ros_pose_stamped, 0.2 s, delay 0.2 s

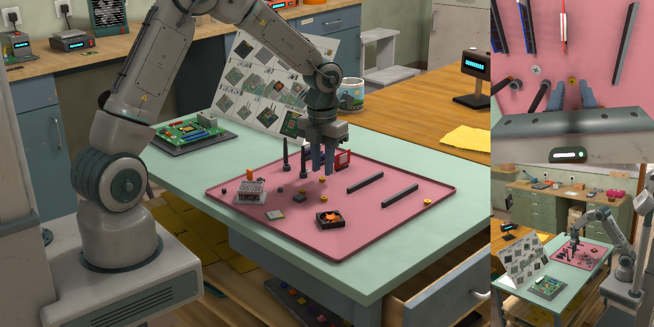R 556 -30 41, 0 0 -100, 22 -97 0, 25. Base. Camera -265 -983 626, 49 77 -41, 83 -56 -6
pose: {position: {x: 0.5564, y: -0.0296, z: 0.0411}, orientation: {x: -0.994, y: -0.112, z: 0.000, w: 0.002}}
gripper: {position: 0.0254}
base: {forward: 0.0000, left: 0.0000, turn_left: 0.000}

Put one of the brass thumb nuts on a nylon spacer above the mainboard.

pose: {position: {x: 0.5558, y: -0.0298, z: 0.0237}, orientation: {x: -0.994, y: -0.112, z: 0.000, w: 0.002}}
base: {forward: 0.0001, left: 0.0000, turn_left: 0.000}
